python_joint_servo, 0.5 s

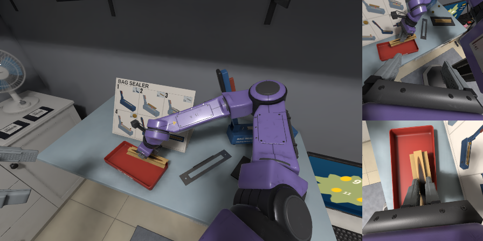R joints -55 116 -135 124 58 58 27, 512 -232 918, 46 14 -88, 36 -93 4, 18. L joints 116 48 82 98 129 83 -81, 449 47 1167, -22 -75 -62, -97 26 3, 94. Torso joints 723. Base. Camera 111 -59 1451, 54 -54 -65, -71 -71 0
right.servo_j([-0.962, 2.032, -2.364, 2.157, 1.014, 1.008, 0.473])
right.gripper.move(0.018)
left.servo_j([2.026, 0.835, 1.438, 1.717, 2.246, 1.449, -1.421])
left.gripper.move(0.094)
torso.move(0.723)
base.move(0.000, 0.000, 0.000)

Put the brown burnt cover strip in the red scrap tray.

right.servo_j([-1.077, 2.240, -2.288, 2.036, 0.980, 0.943, 0.756])
right.gripper.move(0.009)
left.servo_j([2.025, 0.836, 1.438, 1.720, 2.246, 1.446, -1.421])
torso.move(0.724)
